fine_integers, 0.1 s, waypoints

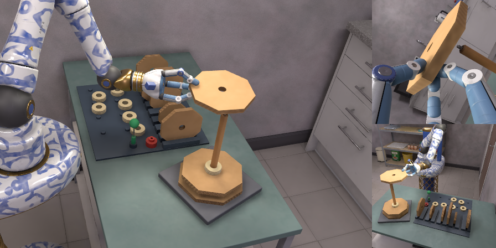R 560 -13 355, 86 -51 5, 5 -2 -100, 9, tips 0 -20 147, 5 6 144, -9 5 144. Base. Camera 43 -947 1091, 37 68 -63, 91 -39 11
55985,-1301,35524,-8709,15446,-16164,908,0,-1970,14671,498,566,14433,-891,533,14357,0,0,0

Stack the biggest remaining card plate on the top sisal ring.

55779,-1527,35182,-8715,15380,-16246,0,0,64,13587,129,-1006,13808,-641,-614,13947,7,25,3
